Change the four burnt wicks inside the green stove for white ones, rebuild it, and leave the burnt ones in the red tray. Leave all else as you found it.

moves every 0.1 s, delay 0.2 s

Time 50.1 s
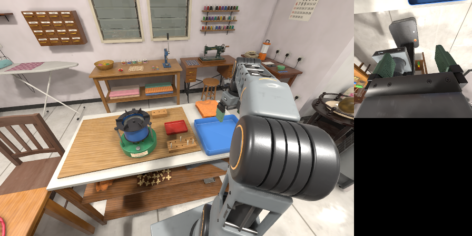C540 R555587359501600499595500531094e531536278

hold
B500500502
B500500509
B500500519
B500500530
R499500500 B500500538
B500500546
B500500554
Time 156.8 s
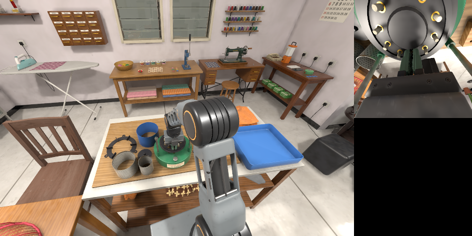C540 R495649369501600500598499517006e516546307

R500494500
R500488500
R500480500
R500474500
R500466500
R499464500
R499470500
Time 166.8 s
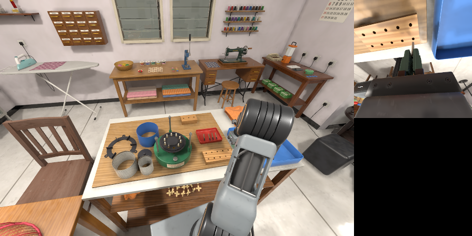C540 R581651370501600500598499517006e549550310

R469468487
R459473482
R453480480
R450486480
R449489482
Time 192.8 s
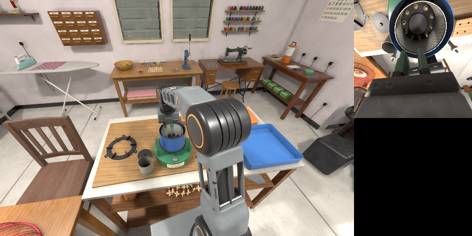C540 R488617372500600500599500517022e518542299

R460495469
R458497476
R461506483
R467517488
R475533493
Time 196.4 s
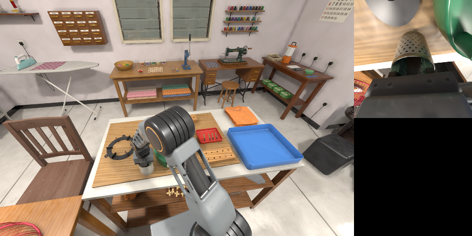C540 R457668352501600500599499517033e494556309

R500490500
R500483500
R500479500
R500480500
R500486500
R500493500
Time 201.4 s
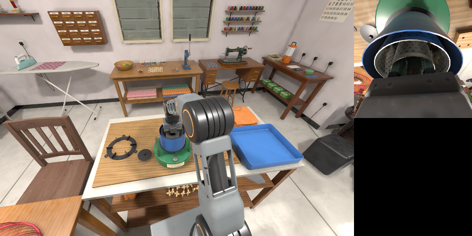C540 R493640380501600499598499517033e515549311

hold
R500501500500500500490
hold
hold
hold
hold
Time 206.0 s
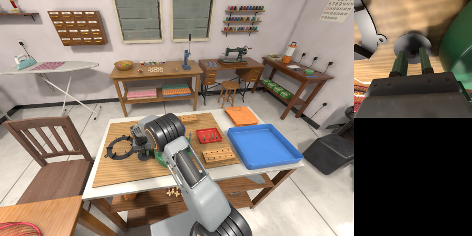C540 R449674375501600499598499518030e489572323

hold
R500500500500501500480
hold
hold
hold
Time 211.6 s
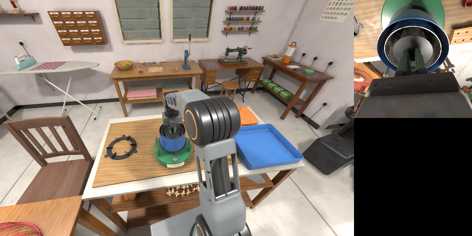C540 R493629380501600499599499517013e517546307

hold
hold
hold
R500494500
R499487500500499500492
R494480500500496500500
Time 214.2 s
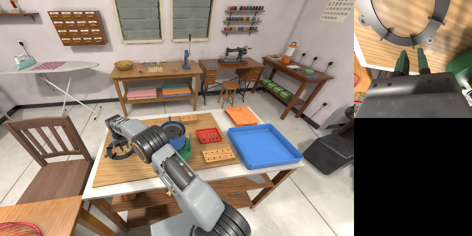C540 R421665377502600500578499563022e476587322

R500502500
hold
R501500500
hold
hold
R500500500
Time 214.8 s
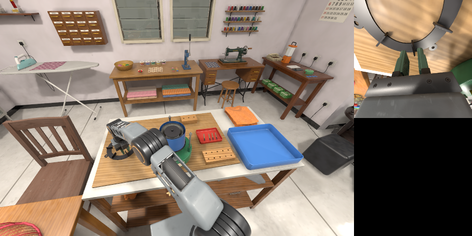C540 R421669377501600499576500564022e476588322

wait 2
R500504500
R501509500
R501515500
R501519500
R500516500
R500511500
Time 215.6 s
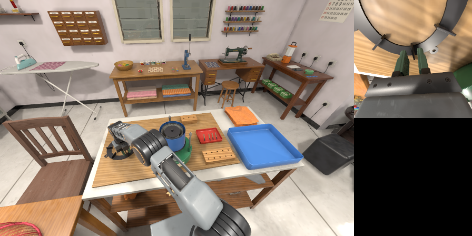C540 R421674377501600499576500564022e476589322

R500505501501499500500
hold
R500500500500500500500
R500500499500500500478
hold
R500500500500500500500
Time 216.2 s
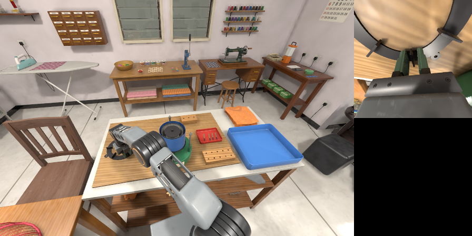C540 R421678377501600500576499565022e475592323

hold
hold
hold
hold
hold
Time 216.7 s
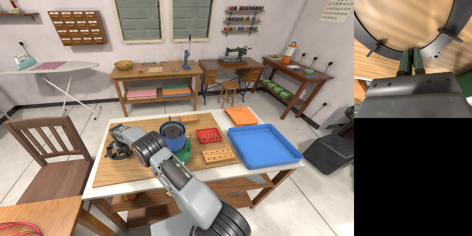C540 R421678377501600500576499565004e475592323

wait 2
R500496500
R500490500
R500482500
R499476501
R499477501
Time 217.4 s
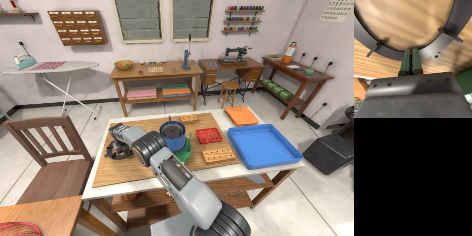C540 R421674377502600499576499565004e476591323

R499483501
R500491500
R500496500
hold
hold
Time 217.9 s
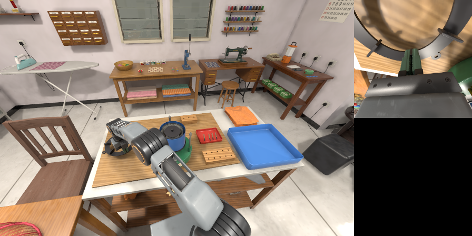C540 R421668377501600499576499565004e476587322

R500492500
R500484501
R501470501
R503459501501500501500
R507449501
R512446501
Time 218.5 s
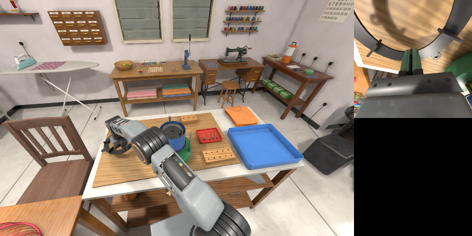C540 R421662377502600499576499565004e477584321

R519447502
R527451502
R536458503
R543467504501501501500
R549476504
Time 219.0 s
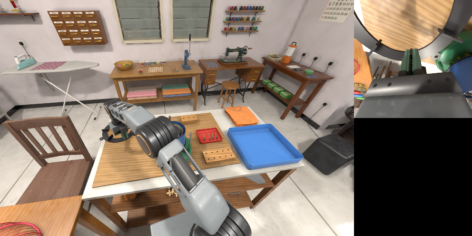C540 R430635378501600500576499565004e485569317

R553482503
R554485500501500500500
R554485497
R554484494
R554485492
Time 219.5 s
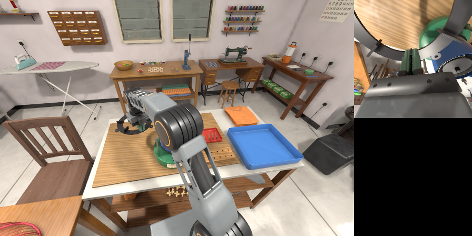C540 R455623379500600500577500564004e501553311

R553485489
R553486486
R552487484
R551491484
R546500485
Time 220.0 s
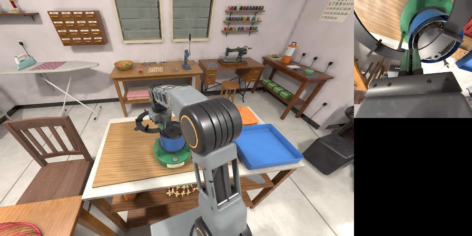C540 R483616373500600500577500564004e516543299

R538508488
R523513493
R510513497501501500500
R503508499
hold
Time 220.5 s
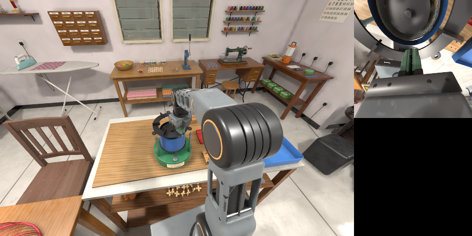C540 R504617366500600500577500564004e524538290

hold
hold
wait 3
R500501500
R500504501
R500507501
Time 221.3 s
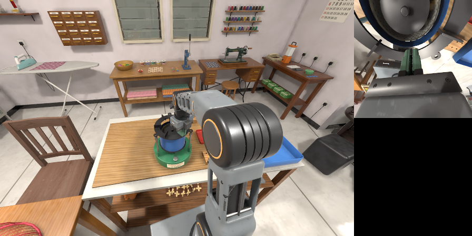C540 R505620366501600500577499564004e524539290

R500508500
R500507499
R500506500500499500518
hold
R500501500
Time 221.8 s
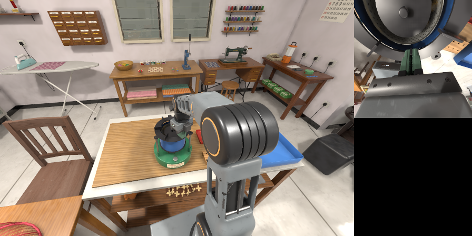C540 R505624366501600500577499564004e523539291

hold
hold
hold
hold
hold
R500495500
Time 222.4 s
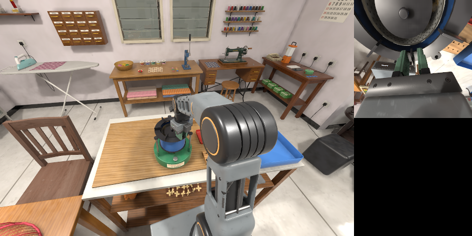C540 R505625366501600500576499564022e523539292

R500490500500500500538
R500483499
R500478497
R501474489
R503472480
R505474476
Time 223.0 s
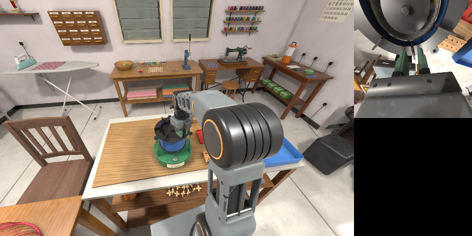C540 R505618365501600500577499564025e524538289

R505479477
R503487483
R501493490
R501498496
hold
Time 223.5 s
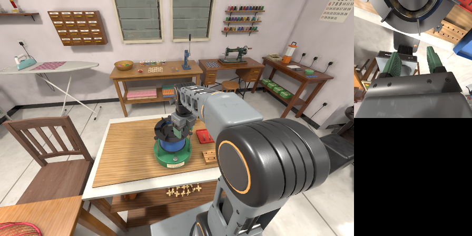C540 R507606355501600500577499564060e528536275

R500500500
hold
hold
hold
hold
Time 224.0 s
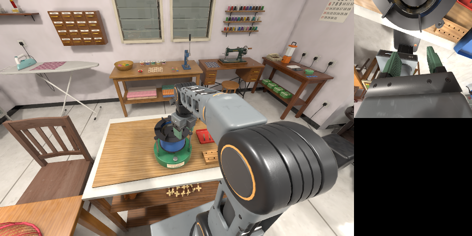C540 R507606354501600500577499564060e528536275

hold
hold
hold
hold
hold
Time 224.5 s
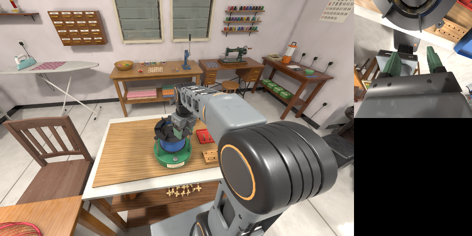C540 R507606354501600500577499564060e528536275

done
